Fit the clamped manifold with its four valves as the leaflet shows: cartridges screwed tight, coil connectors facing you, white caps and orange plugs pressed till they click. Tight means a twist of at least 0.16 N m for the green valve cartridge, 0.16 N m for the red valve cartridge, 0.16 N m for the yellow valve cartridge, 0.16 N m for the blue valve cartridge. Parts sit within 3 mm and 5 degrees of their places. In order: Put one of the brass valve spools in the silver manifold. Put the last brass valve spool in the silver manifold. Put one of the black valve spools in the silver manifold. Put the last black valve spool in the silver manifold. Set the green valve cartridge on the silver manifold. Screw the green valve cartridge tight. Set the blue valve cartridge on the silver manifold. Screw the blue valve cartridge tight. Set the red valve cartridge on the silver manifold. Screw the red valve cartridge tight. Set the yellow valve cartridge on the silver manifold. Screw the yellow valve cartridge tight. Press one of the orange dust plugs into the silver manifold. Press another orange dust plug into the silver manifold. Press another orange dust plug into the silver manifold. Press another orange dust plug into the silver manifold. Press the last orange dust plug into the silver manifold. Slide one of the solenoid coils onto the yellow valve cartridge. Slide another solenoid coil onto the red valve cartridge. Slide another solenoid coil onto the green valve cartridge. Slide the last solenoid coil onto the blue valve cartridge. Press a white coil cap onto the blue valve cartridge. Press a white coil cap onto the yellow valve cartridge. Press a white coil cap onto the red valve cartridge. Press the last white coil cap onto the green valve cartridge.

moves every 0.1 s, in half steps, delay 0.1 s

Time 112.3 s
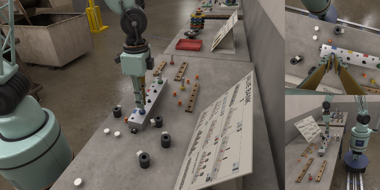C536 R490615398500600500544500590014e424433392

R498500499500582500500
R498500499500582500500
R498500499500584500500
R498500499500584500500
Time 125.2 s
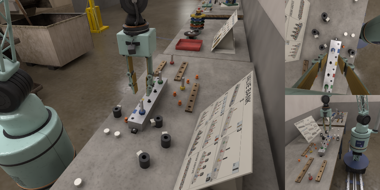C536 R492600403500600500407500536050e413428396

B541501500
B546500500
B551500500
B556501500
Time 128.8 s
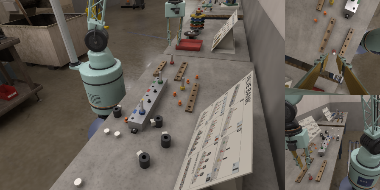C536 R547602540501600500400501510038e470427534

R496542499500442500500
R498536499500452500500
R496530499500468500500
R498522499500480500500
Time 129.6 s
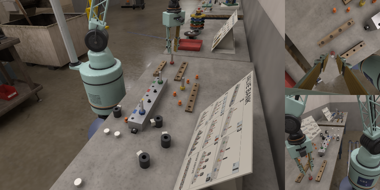C536 R546613540500600500409500459038e480431534

hold
R500528500
R498556499
R500562500
R497542501
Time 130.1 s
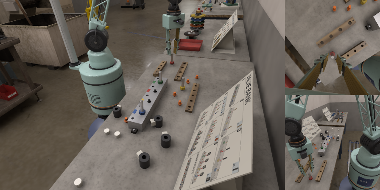C536 R546621539499600500409499459038e489434535

R497522501
hold
hold
hold
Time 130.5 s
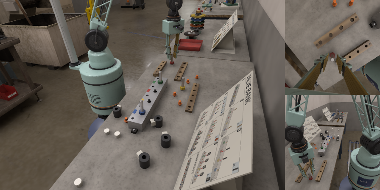C536 R545625540500600500409500459038e491435535

hold
hold
R501500498
R501498498
hold
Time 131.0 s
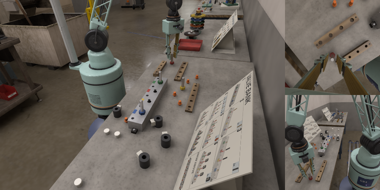C536 R545625539500600500409500459038e491435535

hold
hold
R500500500500500500462
hold
hold
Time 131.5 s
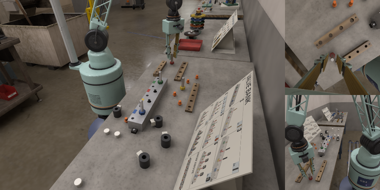C536 R545624539500600500409500459038e491435535

hold
hold
hold
R500496500500498500500
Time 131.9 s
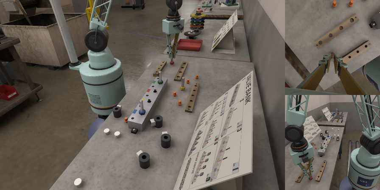C536 R545624539500600500409500459014e491435535

R500474500500490500500
R497446495500478500500
R490416478500458500500
R487400460500440500500
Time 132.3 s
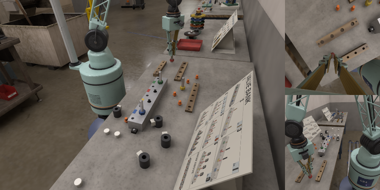C536 R545617539500600500414500449014e485433534

R479406441499434502500
R476426430499434502500
R474446423497436503500
R471456418495438503500
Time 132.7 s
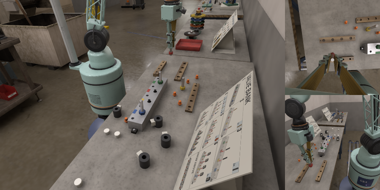C536 R541599526501600502447503415014e464425528

R472466416495438503500
R470474415495438503500
R470480415493438502500
R470484415494438500500
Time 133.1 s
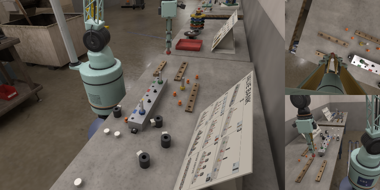C536 R534592509501600503490503401014e454423524

R470486415494438500500
R468490415495438503500
R468494415493438502500
R470498413493438502500
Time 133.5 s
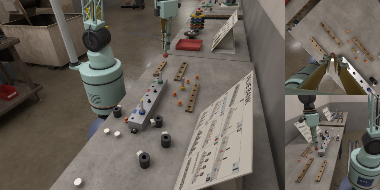C536 R528589492501600503535502406014e448422520

R469498413493438502500
R469500413495438503500
R469500413495438503500
R469504411493440502500
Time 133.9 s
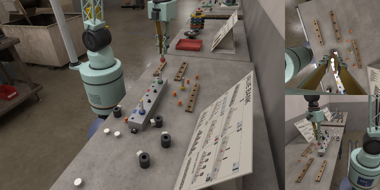C536 R520588472502600503576501435014e446422514

R467506410493440502500
R467508412493440502500
R467514410495440503500
R468524408495440503500
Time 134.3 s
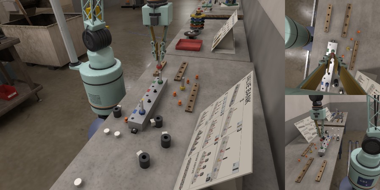C536 R514590454502600502597499474014e448423507

R469538413493442502500
R475558432493446502500
R483572453493456502500
R493566477495476503500
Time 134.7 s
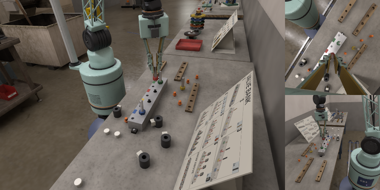C536 R509599440501600502600499509014e452426497

R495546494
R499522502
R500506500
hold
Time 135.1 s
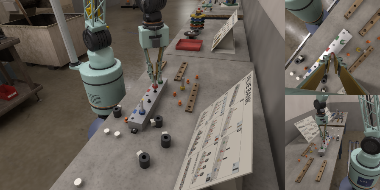C536 R508607439500600500599500515014e458429491

R500500500500500500500
R500502500
R499508502
R499514502
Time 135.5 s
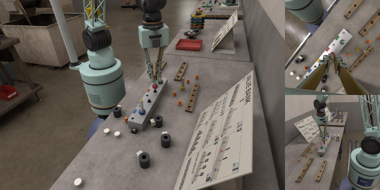C536 R508607439500600500599500515014e458429491

R499516502
R500518500
R500518500
R500518500
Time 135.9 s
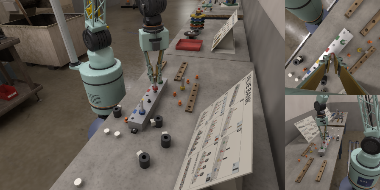C536 R508611439500600500599500515014e461430489

R500514500
R500510500500510500500
R500504500500540500500
R502502501500568500500
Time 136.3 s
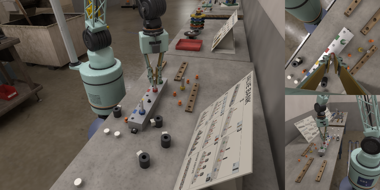C536 R508613439500600500600500510014e462431487

R500502500500582500500
R500502500500584500500
R501502498500582500500
R500502500500582500500
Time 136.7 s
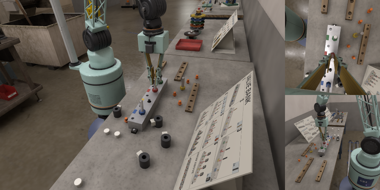C536 R508613439500600500588500453014e462431487

R500502500500584500500
R500502500500584500500
R500502500500582500500
R500502500500582500500
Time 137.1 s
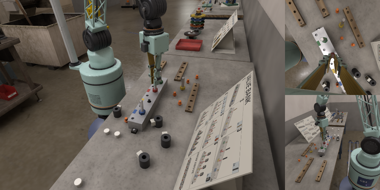C536 R508613439500600500546500411014e463431487

R500502500500584500500
R500502500500584500500
R500502500500584500500
R500502500500582500500
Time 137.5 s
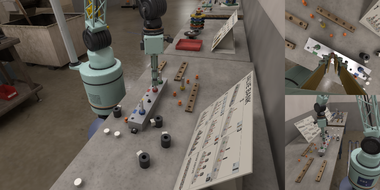C536 R508613439500600500487500401014e463431486

R498502499500582500500
R498502499500582500500
R500502500500584500500
R499502502500582500500
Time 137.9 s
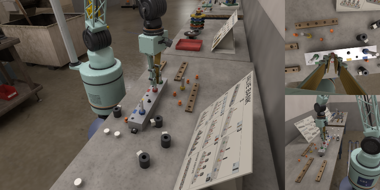C536 R508613439500600500428500431014e463431486

R499502502500582500500
R499502502500582500500
R499502502500582500500
R499502502500584500500
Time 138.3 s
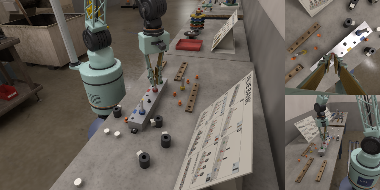C536 R508613439500600500403500476014e463431486

R499502502500584500500
R499502502501582498500
R499502502501582498500
R499502502500582500500
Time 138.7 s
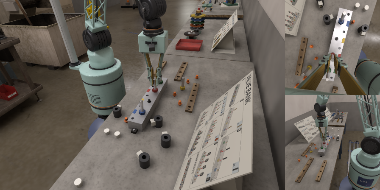C536 R508614439500600499407500536014e463431487

R499502502502582501500
R499502502502582501500
R499502502501584498500
R501502503500584500500
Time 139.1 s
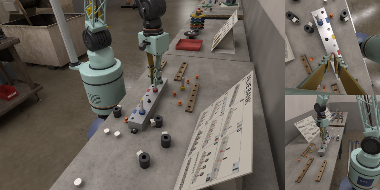C536 R508614439500600500451500587014e462431487

R502502501500582500500
R502502501502582501500
R502502501501582498500
R502502501501582498500
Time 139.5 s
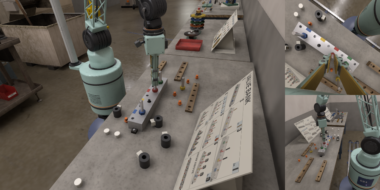C536 R508614439499600500501500600014e463431486

R502502501501582498500
R502502501500574500500
R502502501500544500500
hold
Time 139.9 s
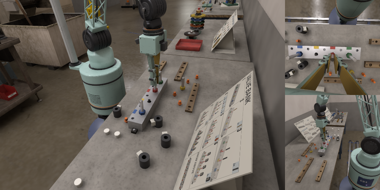C536 R508614439499600500553501585014e463431486

hold
R500500500500500500500
hold
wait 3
R500500500500500500510
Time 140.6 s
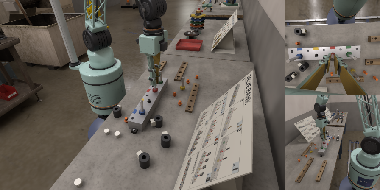C536 R508614439500600500555500583014e463431486

R500500500500500500509
hold
hold
R500500500500484500500
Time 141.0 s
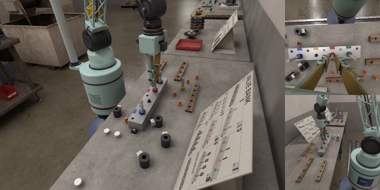C536 R508614439500600500555500583023e463431486

R500502500501460498500
R500502500501442498500
R500502500500432500500
R503500499500424500500
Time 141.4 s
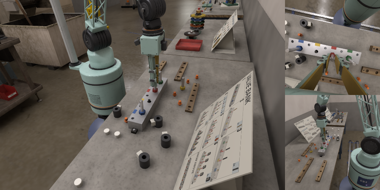C536 R508614439500600500527500596023e463431486

R503500499500420500500
R500500500500418500500
R500500500500418500500
R500500500500416500500
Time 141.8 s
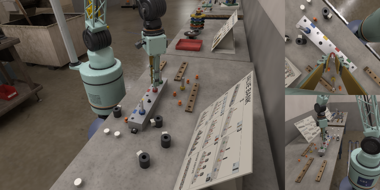C536 R508614439500600500462500593023e463431486

R500500500500416500500
R500500500500418500500
R500500500500418500500
R500500500500418500500
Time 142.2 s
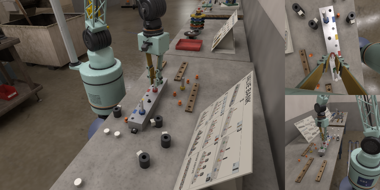C536 R508614439500600500420500561023e463431486

R500500500500416500500
R500500500500418500500
R500500500500418500500
R500500500500418500500
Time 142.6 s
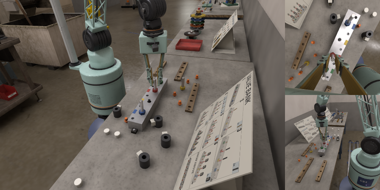C536 R508614439500600500400500504023e463431486

R500500500500418500500
R500500500500418500500
R500500500500416500500
R500500500500418500500
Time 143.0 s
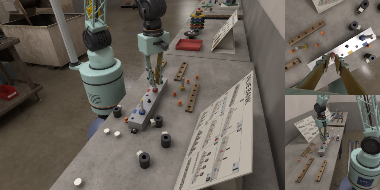C536 R508614439500600500416500446023e463431486

R500500500500418500500
R500500500500418500500
R500500500500416500500
R500500500500418500500
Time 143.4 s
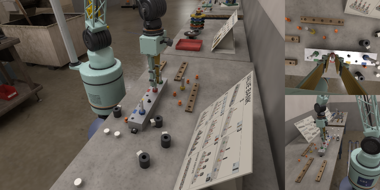C536 R508614439500600500461500408023e463431486

R500500500500416500500
R500500500498418499500
R500500500498418499500
R500500500500418500500
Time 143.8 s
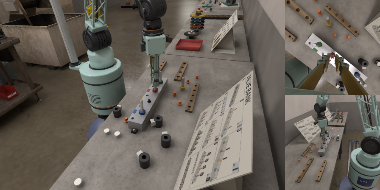C536 R508614439500600500529500404023e463431486

R501500498500418500500
R500500500500418500500
R500500500500418500500
R500500500500416500500
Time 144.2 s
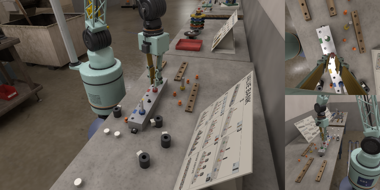C536 R508614439500600500573500432023e463431486

R500500500500416500500
R500500500500418500500
R500500500500418500500
R500500500500418500500
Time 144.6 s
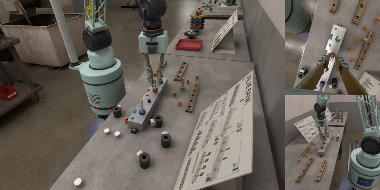C536 R508614439500600500599500486023e463431486

R500500500500416500500
R500500500500418500500
R500500500500434500500
R500500500500464500500
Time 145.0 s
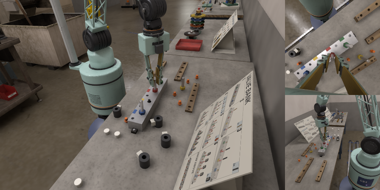C536 R508614439500600500590500544023e463431486

hold
hold
R498500499500502500477
hold
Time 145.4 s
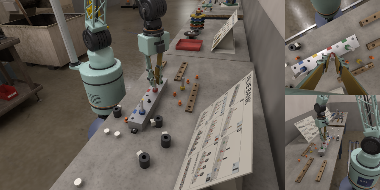C536 R508614439500600500585500553023e463431486

R500500500
hold
hold
hold
R500500500500504500500
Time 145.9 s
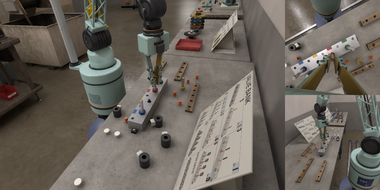C536 R508614439500600500585500553014e463431486

R500500500500530500500
R500500500500562500500
R500500500500580500500
R500500500500584500500
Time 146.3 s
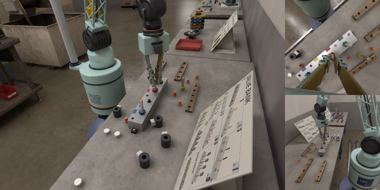C536 R508614439500600500597500525014e463431486

R500500500500582500500
R500500500500582500500
R500500500500584500500
R500500500500584500500
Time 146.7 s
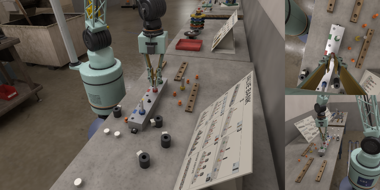C536 R508614439500600500594500465014e463431486

R500500500500582500500
R500500500500582500500
R500500500500582500500
R500500500500584500500
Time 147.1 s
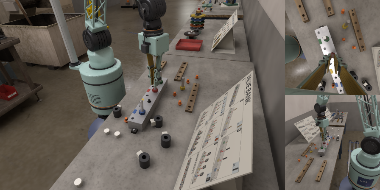C536 R508614439500600500557500418014e463431486

R500500500500584500500
R500500500500582500500
R500500500500582500500
R500500500500582500500
